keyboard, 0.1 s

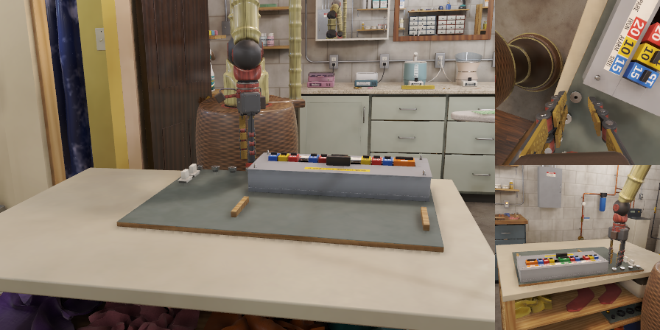R -3 339 1445, 0 100 0, 19 0 -98, 38. Camera 410, -1 25 97, 100 3 0

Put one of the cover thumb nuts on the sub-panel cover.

> f5 w1
